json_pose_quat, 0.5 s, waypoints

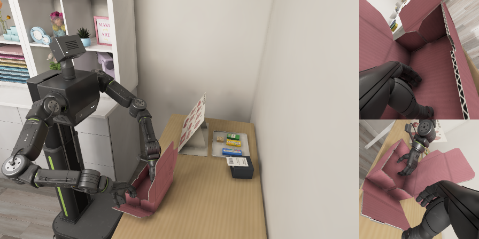R 534 -368 158, 37 -5 -93, 37 92 10, 56, tips 13 1 104, 18 70 106, 3 69 105, -10 69 103, -23 73 92. L 564 -129 15, 5 2 -100, -47 88 0, 50, tips 12 -8 104, 17 -72 105, 3 -69 105, -11 -71 102, -23 -72 92. Base. Camera 945 -1017 979, -24 83 -50, 96 29 3
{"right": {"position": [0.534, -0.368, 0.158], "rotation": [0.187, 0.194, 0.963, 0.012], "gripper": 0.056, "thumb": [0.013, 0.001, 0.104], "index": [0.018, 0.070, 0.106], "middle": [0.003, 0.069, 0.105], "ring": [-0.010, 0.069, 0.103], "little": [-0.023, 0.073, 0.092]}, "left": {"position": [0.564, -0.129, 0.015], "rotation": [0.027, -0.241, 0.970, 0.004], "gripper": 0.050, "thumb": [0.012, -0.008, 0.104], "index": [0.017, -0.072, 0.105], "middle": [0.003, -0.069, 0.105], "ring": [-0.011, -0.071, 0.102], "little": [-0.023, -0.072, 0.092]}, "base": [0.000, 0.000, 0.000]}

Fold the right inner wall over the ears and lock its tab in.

{"right": {"position": [0.543, -0.410, 0.154], "rotation": [0.195, 0.201, 0.960, 0.012], "thumb": [0.013, 0.005, 0.104], "index": [0.018, 0.073, 0.106], "middle": [0.003, 0.073, 0.105], "ring": [-0.010, 0.074, 0.102], "little": [-0.023, 0.076, 0.091]}, "left": {"position": [0.564, -0.127, 0.005], "rotation": [0.027, -0.242, 0.970, 0.006], "gripper": 0.047, "thumb": [0.012, -0.010, 0.104], "index": [0.018, -0.071, 0.105], "middle": [0.003, -0.070, 0.105]}}
